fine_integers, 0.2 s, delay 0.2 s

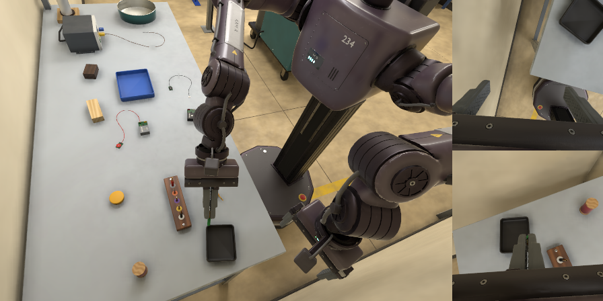R 624 192 125, 28 54 -79, 88 -47 0, 2. L 493 360 141, 0 0 -100, 0 -100 0, 110. Camera 751 334 637, -40 -43 -81, -84 53 13
62398,19156,12490,-23074,-13867,-7822,197,49262,35962,14149,31388,6,-32,11000

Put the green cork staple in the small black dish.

60835,23663,7740,-21634,-13019,-9865,28,49300,35903,14143,31404,8,-16,11000
